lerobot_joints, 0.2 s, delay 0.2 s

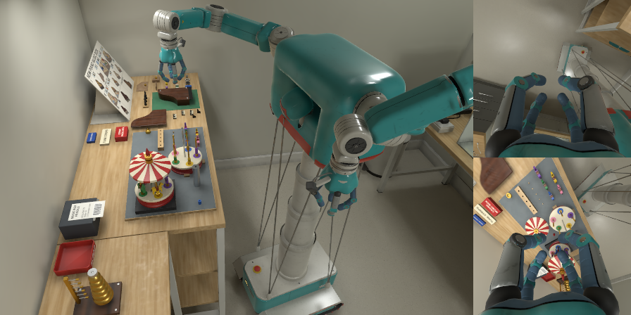R joints 69 75 -50 101 -83 103 132, 446 -368 383, 0 0 -100, 0 100 0, 30, tips 0 -21 123, 22 0 123, 0 21 123, -21 0 123. L joints 19 144 -21 142 -48 55 -10, 230 387 376, 0 -1 -100, 82 -57 1, 30, tips 0 22 123, 22 0 123, 0 -21 123, -22 0 123. Torso joints 631. Base. Camera 664 827 1010, -29 -70 -65, -93 36 2
{"right_j1.pos": 69.5, "right_j2.pos": 74.9, "right_j3.pos": -50.0, "right_j4.pos": 100.7, "right_j5.pos": -83.2, "right_j6.pos": 102.8, "right_j7.pos": 132.0, "right_grip.pos": 23, "right_thumb_x.pos": 0.0, "right_thumb_y.pos": -21.4, "right_thumb_z.pos": 122.9, "right_index_x.pos": 21.6, "right_index_y.pos": 0.0, "right_index_z.pos": 122.9, "right_middle_x.pos": 0.0, "right_middle_y.pos": 21.5, "right_middle_z.pos": 122.9, "right_ring_x.pos": -21.5, "right_ring_y.pos": 0.0, "right_ring_z.pos": 122.9, "left_j1.pos": 18.6, "left_j2.pos": 144.2, "left_j3.pos": -21.2, "left_j4.pos": 142.3, "left_j5.pos": -48.1, "left_j6.pos": 55.2, "left_j7.pos": -10.4, "left_grip.pos": 24, "left_thumb_x.pos": 0.0, "left_thumb_y.pos": 21.9, "left_thumb_z.pos": 123.4, "left_index_x.pos": 21.7, "left_index_y.pos": 0.0, "left_index_z.pos": 123.2, "left_middle_x.pos": 0.0, "left_middle_y.pos": -21.5, "left_middle_z.pos": 123.3, "left_ring_x.pos": -21.8, "left_ring_y.pos": 0.0, "left_ring_z.pos": 123.3, "t1.pos": 630.7, "forward.pos": 0.0, "left.pos": 0.0, "turn_left.pos": 0.0}

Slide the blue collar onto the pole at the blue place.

{"right_j1.pos": 69.3, "right_j2.pos": 75.1, "right_j3.pos": -50.0, "right_j4.pos": 100.6, "right_j5.pos": -83.2, "right_j6.pos": 102.6, "right_j7.pos": 131.8, "right_grip.pos": 24, "right_thumb_x.pos": 0.0, "right_thumb_y.pos": -21.9, "right_thumb_z.pos": 123.2, "right_index_x.pos": 21.9, "right_index_y.pos": 0.0, "right_index_z.pos": 123.0, "right_middle_x.pos": 0.0, "right_middle_y.pos": 21.8, "right_middle_z.pos": 123.0, "right_ring_x.pos": -21.8, "right_ring_y.pos": 0.0, "right_ring_z.pos": 123.1, "left_j1.pos": 18.3, "left_j2.pos": 144.2, "left_j3.pos": -20.7, "left_j4.pos": 142.3, "left_j5.pos": -48.1, "left_j6.pos": 55.3, "left_j7.pos": -10.0, "left_grip.pos": 24, "left_thumb_x.pos": 0.0, "left_thumb_y.pos": 21.9, "left_thumb_z.pos": 123.4, "left_index_x.pos": 21.1, "left_index_y.pos": 0.0, "left_index_z.pos": 123.2, "left_middle_x.pos": 0.0, "left_middle_y.pos": -21.1, "left_middle_z.pos": 123.3, "left_ring_x.pos": -21.3, "left_ring_y.pos": 0.0, "left_ring_z.pos": 123.3, "t1.pos": 630.7, "forward.pos": 1.7, "left.pos": -4.1, "turn_left.pos": 10.6}
